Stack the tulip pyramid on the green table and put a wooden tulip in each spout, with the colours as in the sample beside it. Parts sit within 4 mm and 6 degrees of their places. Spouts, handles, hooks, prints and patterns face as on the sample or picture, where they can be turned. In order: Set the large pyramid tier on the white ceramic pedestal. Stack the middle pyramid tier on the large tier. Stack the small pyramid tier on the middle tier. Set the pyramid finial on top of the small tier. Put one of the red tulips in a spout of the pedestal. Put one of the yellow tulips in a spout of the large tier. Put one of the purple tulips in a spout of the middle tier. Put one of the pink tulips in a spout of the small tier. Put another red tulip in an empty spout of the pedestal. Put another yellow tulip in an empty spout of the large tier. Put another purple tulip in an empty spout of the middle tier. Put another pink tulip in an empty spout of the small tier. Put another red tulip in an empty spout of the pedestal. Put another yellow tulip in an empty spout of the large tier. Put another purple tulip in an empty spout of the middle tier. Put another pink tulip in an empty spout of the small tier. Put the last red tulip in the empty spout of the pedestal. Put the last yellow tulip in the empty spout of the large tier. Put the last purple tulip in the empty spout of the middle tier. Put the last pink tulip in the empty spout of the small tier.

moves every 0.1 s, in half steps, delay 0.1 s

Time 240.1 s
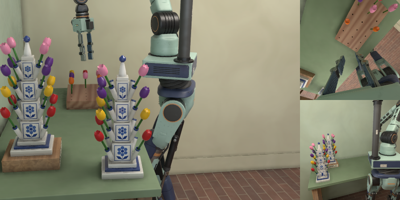C516 R426592742510599491554502584042e491477772

R481520606507502505500e506520531
R482522604505504506500e506522531
R481526606507504507500e505526532
R482530604507502507500e501530534
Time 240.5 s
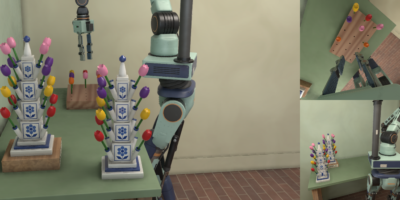C516 R421597768506600495556501583042e492482780

R484536598507502505500e498534535
R486548585507504505500
R486558566504502505500
R490552539504500505500
